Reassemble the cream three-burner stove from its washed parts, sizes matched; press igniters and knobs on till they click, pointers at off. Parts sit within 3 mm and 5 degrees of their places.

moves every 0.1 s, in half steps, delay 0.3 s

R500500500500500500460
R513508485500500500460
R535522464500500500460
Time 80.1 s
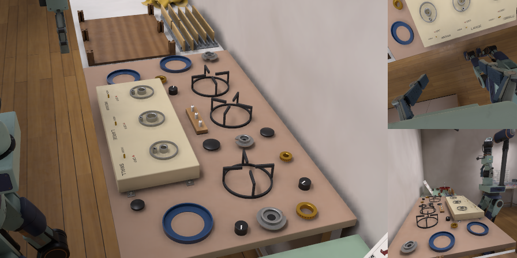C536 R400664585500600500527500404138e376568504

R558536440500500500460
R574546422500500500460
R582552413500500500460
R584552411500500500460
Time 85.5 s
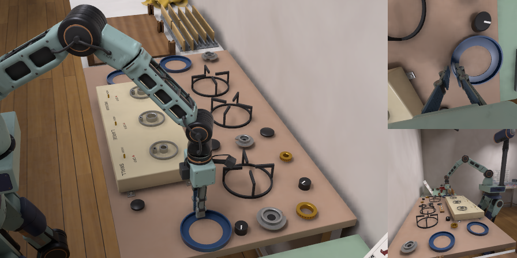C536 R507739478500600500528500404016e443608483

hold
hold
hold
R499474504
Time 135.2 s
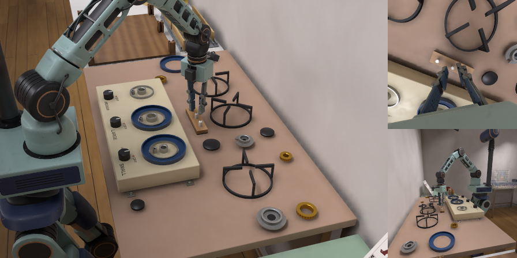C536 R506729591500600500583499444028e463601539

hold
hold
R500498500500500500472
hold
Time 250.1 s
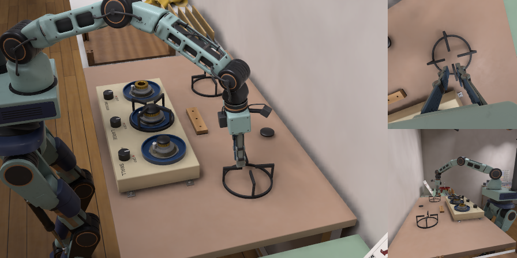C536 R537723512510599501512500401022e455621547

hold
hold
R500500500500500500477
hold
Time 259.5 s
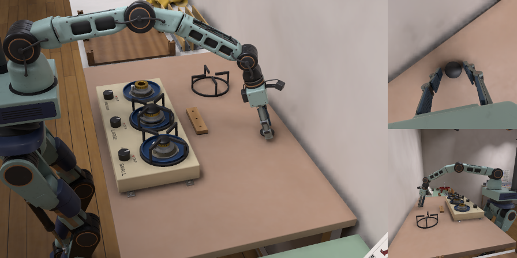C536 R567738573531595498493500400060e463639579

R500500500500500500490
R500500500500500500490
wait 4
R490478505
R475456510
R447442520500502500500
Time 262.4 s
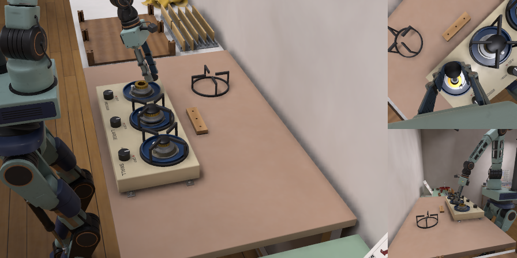C536 R462706614531595493478500402048e386572602

hold
R500500500500502500500
hold
R500500500500500500500
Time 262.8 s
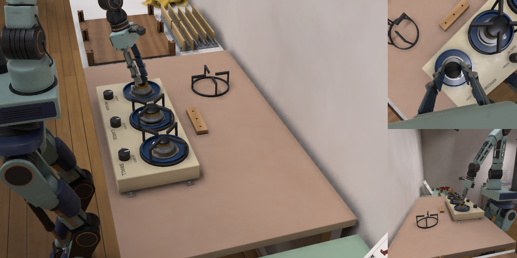C536 R455710617530595493477500403048e383573606

hold
R502502501
R504506501
R503508500
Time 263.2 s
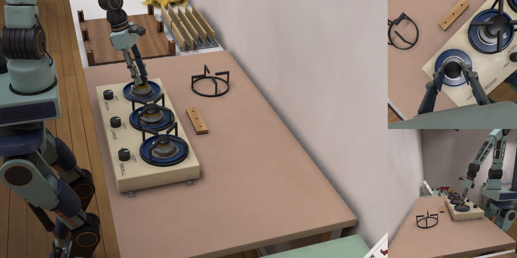C536 R455710617530595492476500403048e383573606

R500508500
R500508500
R502508501
R500508500
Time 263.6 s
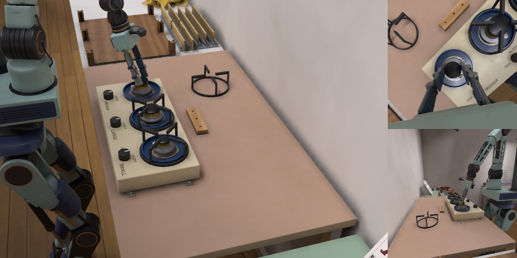C536 R455711617530595492476500403048e384574607

R500506500
hold
hold
hold
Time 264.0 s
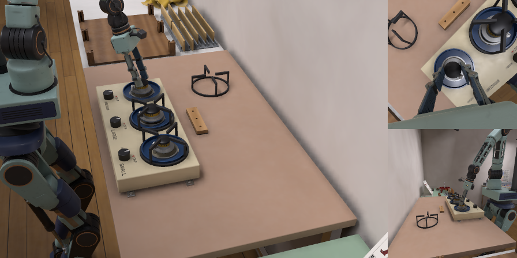C536 R455713617530595492476500403048e385575608

R500500500500500500513
R500498500
hold
hold
hold
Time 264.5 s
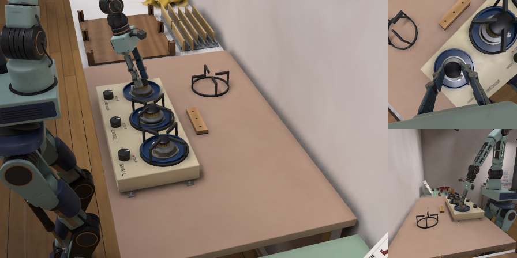C536 R455713617531595493476500403050e385575609

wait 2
R502482501499500502461
R506464502500498503500
R519464512503494503500
R537476522502492504500
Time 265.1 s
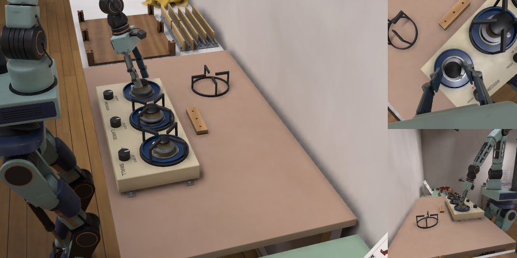C536 R455713617530595493476500403061e385575608

R560488537501488508500
R578498547501482511500
R591506554502476513500
R599512560502472515500
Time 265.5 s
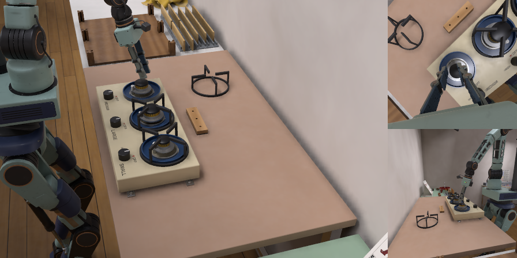C536 R460706619528596494480500402023e385573604

R605516563501470517500
R605522563501470517500
R603526561502472515500
R600528562501472514500
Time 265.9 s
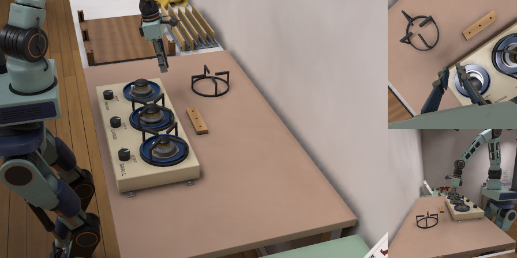C536 R479708631518598498496499400022e403580610

R588530554501476511500
R574534543499482507500
R548534527500490503500
R524530515502494501500
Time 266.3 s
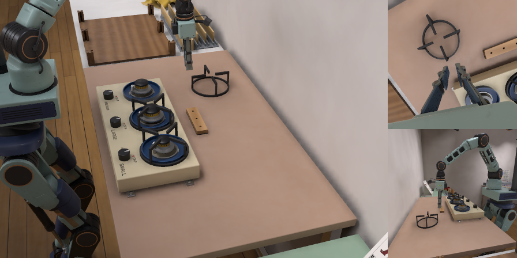C536 R501713644505600500518499402022e426598617

R510516506
hold
hold
hold
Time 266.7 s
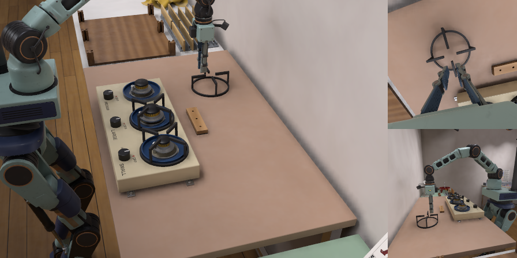C536 R512720651499600500527500404022e438614619

R500512497
R501524493
R502528494
R501524498
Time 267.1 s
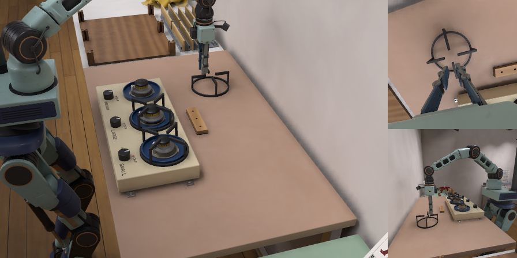C536 R512721651500600500528500404022e438615619

R500514500
hold
hold
R500500500500498500477
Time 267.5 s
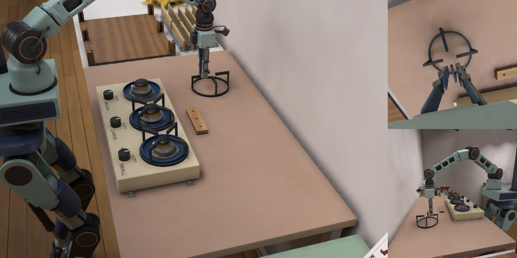C536 R513726650500600500527500404022e440617619

hold
hold
hold
hold
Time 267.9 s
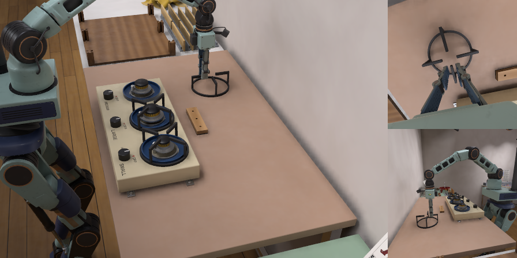C536 R512727650500600500528500404022e440617619

hold
hold
hold
hold
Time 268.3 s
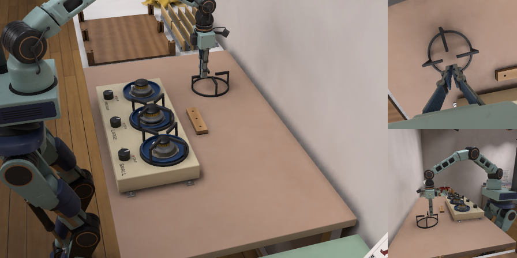C536 R513727650500600500528500404006e440617619

hold
R496474499500504500500
R490448496500508500500
R475430489500512500500e464446498
R458428479500516500500
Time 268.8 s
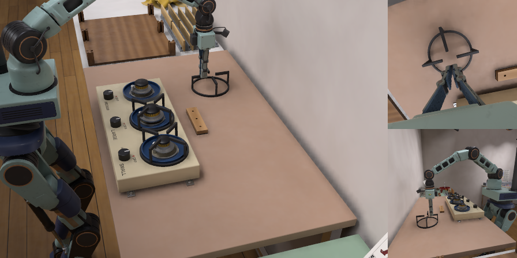C536 R512727650500600500528500404006e440617619

R439428473498522499500
R423428464498528499500
R407432458499532502500
R399436454500536503500
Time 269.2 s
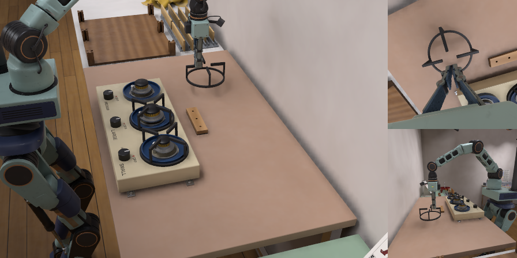C536 R506712647500600500517500402006e433606618

R395442450499538502500
R393448449499538502500
R392454450499536502500
R396462451499532504500
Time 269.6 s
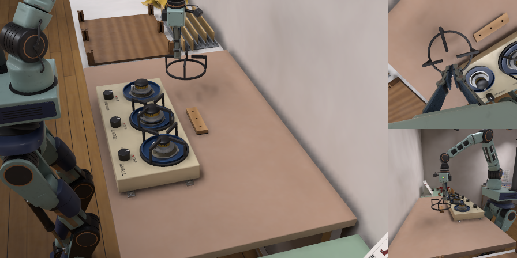C536 R486698638501600501492501400006e415587612

R406476455497528503500
R420492461499522502500
R436510470499518502500
R452526476499514502500
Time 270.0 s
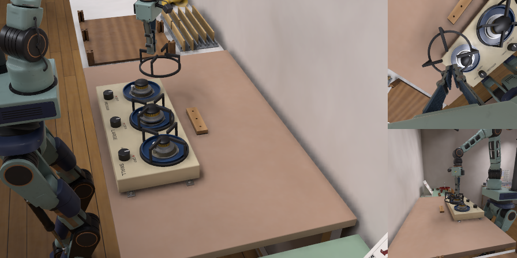C536 R463689627501600501466501406006e396573598

R471546488499510502500
R484560494499508502500
R494560498
R498546499
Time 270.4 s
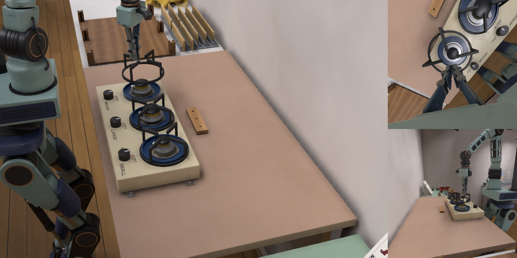C536 R450693621500600500455500411006e388568588

R500524497
R500506500e496504510
hold
hold
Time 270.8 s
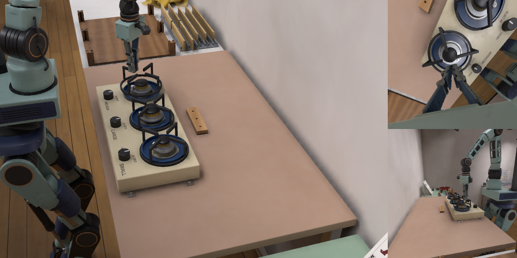C536 R449705620499600500452499412006e392571595

hold
R501502498
R500506500
R500510500
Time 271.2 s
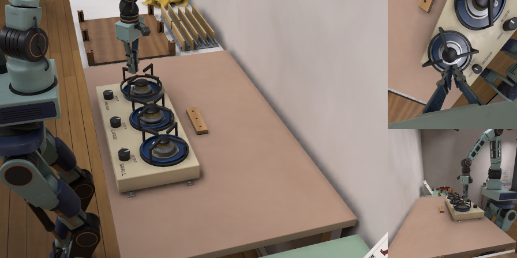C536 R449705620499600500452500412006e392571597

R500510500500500497500
R500510500
R500508500
R500510500
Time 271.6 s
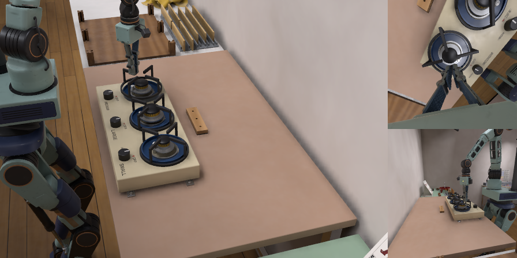C536 R449707620500600500452500412006e393572598

R500510500
R500510500
R500508500
R500504500
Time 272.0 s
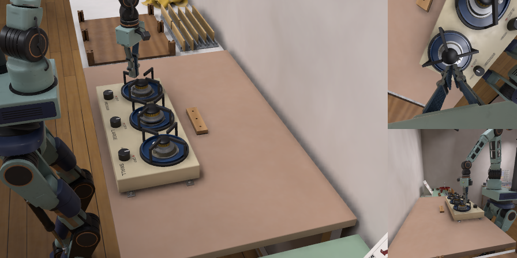C536 R449710621500600500452500412006e394573599

hold
hold
R500500500500500500512
R500498500
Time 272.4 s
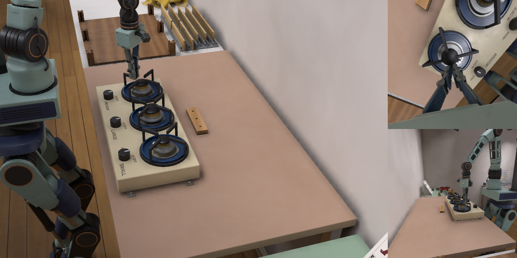C536 R449711621501600500452500412006e395573601

hold
hold
hold
hold
hold
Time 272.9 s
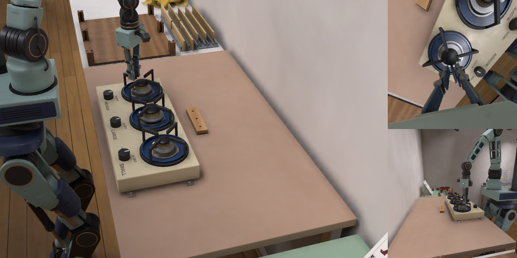C536 R449711621501600500452500412018e395573600

R500470500
R500440500500500500540
R503430500502500501540
R512436505499500502540
R524438515499500502540
R531438522
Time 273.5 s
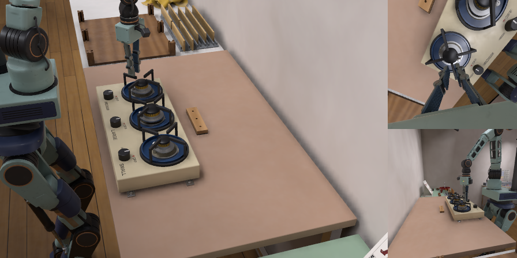C536 R449704621501600500452500412020e392571596

R532444521
R528454519
R516472512
hold
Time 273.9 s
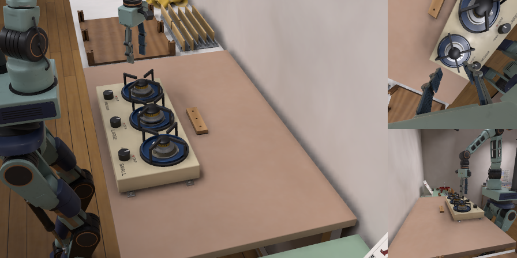C536 R453690624500600500452500412069e389569591

hold
hold
hold
hold
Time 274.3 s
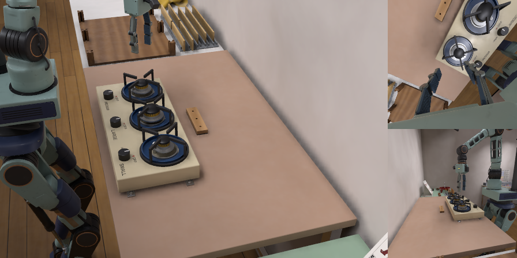C536 R457684626500600500452500412069e389569591

hold
hold
hold
hold
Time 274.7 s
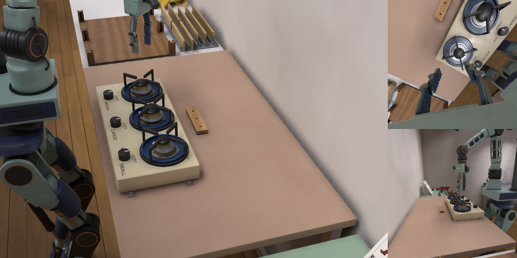C536 R457684626500600500452500412069e389569591

hold
hold
hold
hold
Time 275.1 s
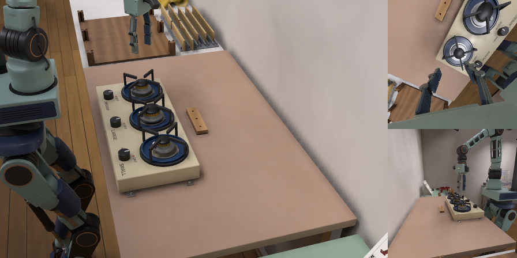C536 R457684626500600500452500412069e389569591

done
